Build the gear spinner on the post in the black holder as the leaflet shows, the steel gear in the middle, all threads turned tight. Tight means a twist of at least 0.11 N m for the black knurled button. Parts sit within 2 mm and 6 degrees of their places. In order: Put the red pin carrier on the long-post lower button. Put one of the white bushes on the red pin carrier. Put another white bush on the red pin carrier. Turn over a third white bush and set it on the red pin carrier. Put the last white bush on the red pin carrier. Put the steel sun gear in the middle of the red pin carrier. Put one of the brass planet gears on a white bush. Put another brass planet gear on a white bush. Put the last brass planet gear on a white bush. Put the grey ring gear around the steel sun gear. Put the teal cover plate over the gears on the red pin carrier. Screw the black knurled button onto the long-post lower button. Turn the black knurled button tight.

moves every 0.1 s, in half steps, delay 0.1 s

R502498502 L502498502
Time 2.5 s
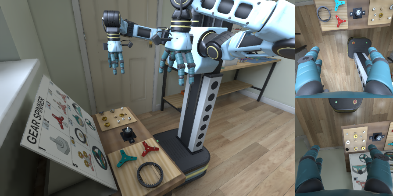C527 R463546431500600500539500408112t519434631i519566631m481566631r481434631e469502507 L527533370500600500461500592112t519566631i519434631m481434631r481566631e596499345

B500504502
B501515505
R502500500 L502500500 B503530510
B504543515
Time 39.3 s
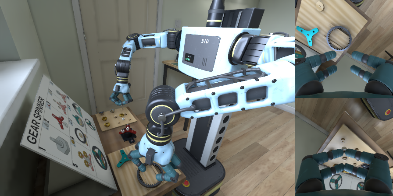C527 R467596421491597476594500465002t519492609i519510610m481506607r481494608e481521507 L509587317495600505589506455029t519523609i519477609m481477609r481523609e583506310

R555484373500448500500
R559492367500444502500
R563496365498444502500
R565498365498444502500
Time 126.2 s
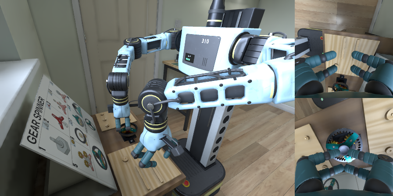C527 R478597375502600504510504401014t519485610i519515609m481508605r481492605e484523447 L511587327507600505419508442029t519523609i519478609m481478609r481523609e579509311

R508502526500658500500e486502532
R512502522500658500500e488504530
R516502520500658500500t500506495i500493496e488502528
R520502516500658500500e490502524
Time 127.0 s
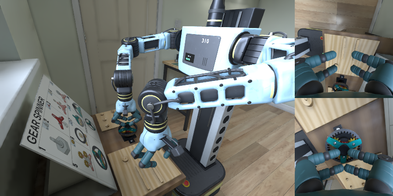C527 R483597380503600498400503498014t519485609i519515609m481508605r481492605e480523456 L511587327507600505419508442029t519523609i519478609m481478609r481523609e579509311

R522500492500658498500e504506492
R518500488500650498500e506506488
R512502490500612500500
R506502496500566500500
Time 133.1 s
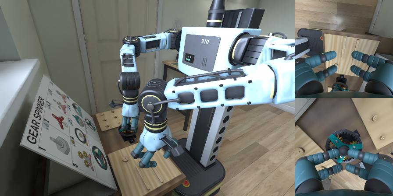C527 R487597375500600500512500599014t519485609i519515609m481510606r481490607e482521449 L511587327507600505419508442029t519523609i519478609m481478609r481523609e579509311

R492500482500636500500t500506497m500497498r500503498e512506480
R486500482500656500500i500491495m500498499r500502499e512504480
R482500484500664500500e512504480
R478500488498666500500e508504486
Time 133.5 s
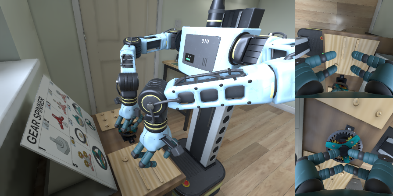C527 R486597372500600500579500562014t519485609i519516609m481507605r481493605e484522446 L511587327507600505419508442029t519523609i519478609m481478609r481523609e579509311

R476500492498666500500e506506490
R474500498498666500500e502504496
R474502504500666500500e500504502
R474502510500666500500e498506506
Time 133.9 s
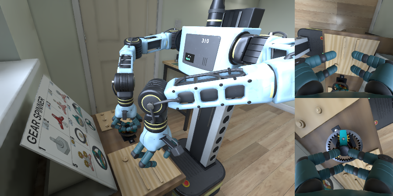C527 R482597371500600500599500489014t519485609i519516609m481507605r481493605e485523446 L511587327507600505419508442029t519523609i519478609m481478609r481523609e579509311

R476502516500666500500e494502510
R480502520500666502500
R484502524500666502500
R488502526500666500500
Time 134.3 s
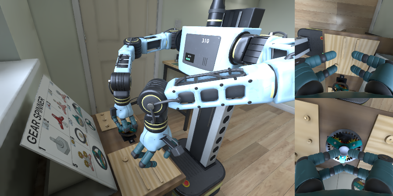C527 R479597373500600500555500417014t519485609i519516609m481507605r481493605e484523447 L511587327507600505419508442029t519523609i519478609m481478609r481523609e579509311

R494502528500668500500e488500524
R500502530500668500500e488500522
R506502528500668500500e488494524
R512502526500666500500
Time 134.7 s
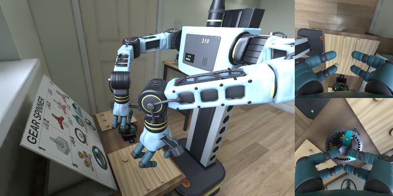C527 R479597377500600500471500404014t519485609i519516609m481507605r481493605e482523451 L511587327507600505419508442029t519523609i519478609m481478609r481523609e579509311

R516502522500666500500
R520502518500666500500
R522502514500666500500e498506506
R524502508500668500500e500504502
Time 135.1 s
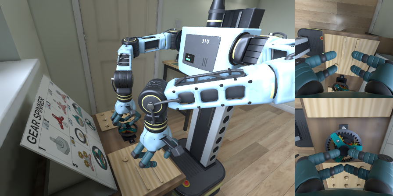C527 R481597380500600500408500462014t519485609i519515609m481507605r481493605e481523454 L511587327507600505419508442029t519523609i519478609m481478609r481523609e579509311

R524502504500666500500e502504494
R524502498500668500500e504506492
R522502492500666500500e506508490
R520502488500658500500e508508486
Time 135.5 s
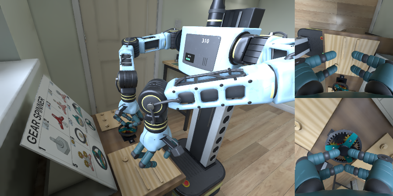C527 R485597380500600500412500547014t519485609i519515609m481507605r481493605e481523454 L511587327507600505419508442029t519523609i519478609m481478609r481523609e579509311

R514502490500618500500
hold
R504500500500532498500
hold
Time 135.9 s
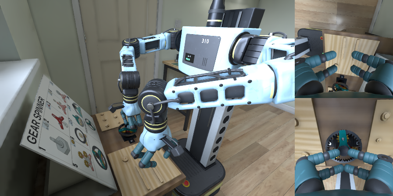C527 R487597378500600500454500589014t519485609i519515609m481507605r481493605e481524452 L511587327507600505419508442029t519523609i519478609m481478609r481523609e579509311

hold
hold
R500502504500496500500t500504498i500493496
R500502506500486500500t500501499i500498499
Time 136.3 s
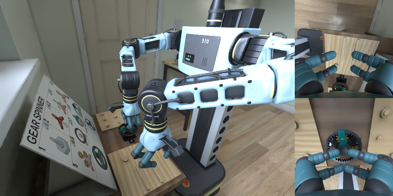C527 R487597378500600500457500590014t519485609i519515609m481507605r481493605e481524452 L511587327507600505419508442029t519523609i519478609m481478609r481523609e579509311

R496502512500444500500t500499500i500501500m500501500r500499500
R490502516500400500500t500497500i500504500m500503500r500497500
R484500518500362500500t500495500i500506500m500505500r500495500e494492512
R480500518500344500500
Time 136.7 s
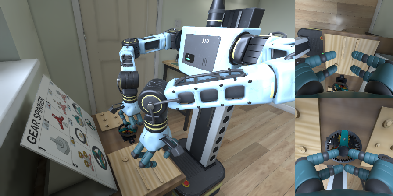C527 R486597379500600500432500574018t519483609i519517609m481509605r481491605e481524453 L511587327507600505419508442029t519523609i519478609m481478609r481523609e579509311

R478498512500336500500i500501500
R476498506500334500500m500505501r500495501
R476498500500334500500t500501500m500506502r500494502e502498494
R476500496500334500500m500506503r500494503e504496488
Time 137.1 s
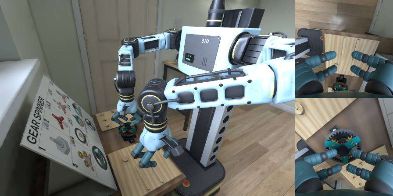C527 R483597380500600500400500497024t519479609i519519609m481514606r481486606e480523455 L511587327507600505419508442029t519523609i519478609m481478609r481523609e579509311

R478500490500336500500e506492486
R480500486500336500500
R484498482498334500500m500501501r500498501
R490498478498334500500m500501501r500499501
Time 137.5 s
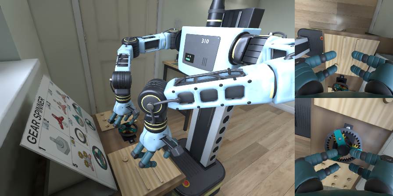C527 R479597379500600501438501422022t519481609i519519609m481519608r481482608e481523453 L511587327507600505419508442029t519523609i519478609m481478609r481523609e579509311

R496498476498334500500e512500476
R502500476500334502500e514498474
R506498476500334502500e516498470
R512498478500336500500e516500472
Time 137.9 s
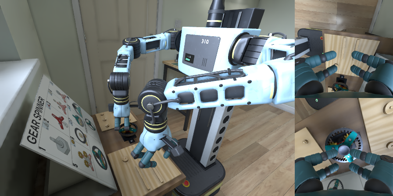C527 R478597375500600500521500402022t519481609i519519609m481519609r481481609e483523450 L511587327507600505419508442029t519523609i519478609m481478609r481523609e579509311

R518498482500336500500e512502480
R522500486500336500500e510500486
R524498490498334500500e506502490
R526498496498334500500e504502492
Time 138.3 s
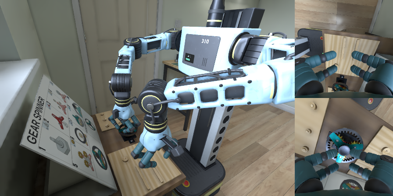C527 R481597372500600500588500453022t519481609i519519609m481519609r481481609e484523446 L511587327507600505419509442029t519523609i519478609m481478609r481523609e579509311

R526498502500334500500e502500496
R528500508500334500500e498498504
R524500514500336500500e496496506
R522498518500336500500e492494514
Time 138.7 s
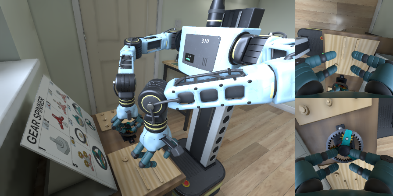C527 R485597372500600500588500548022t519481609i519519609m481519609r481481609e484522446 L511587327507600505419509442029t519523609i519478609m481478609r481523609e579509311

R518498522500336500500e492494514
R514498524500342500500e490494518
R508498520500382500500
hold
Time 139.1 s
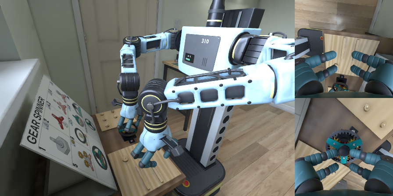C527 R487597375500600500525500597022t519481609i519519609m481519609r481481609e483521449 L511587327507600505419509442029t519523609i519478609m481478609r481523609e579509311

hold
hold
hold
hold
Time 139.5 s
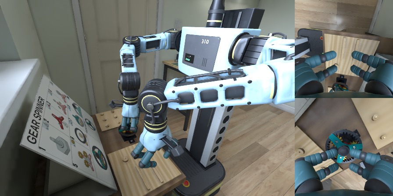C527 R487597375500600500512500599022t519481609i519519609m481519609r481481609e483521449 L511587327507600505419508442029t519523609i519478609m481478609r481523609e579509311

Rt500505500i500495500m500495500r500505500
hold
Rt500505500i500495500m500495500r500505500
Rt500499500i500501500m500495500r500505500
Rt500501499i500498499m500499499r500501499
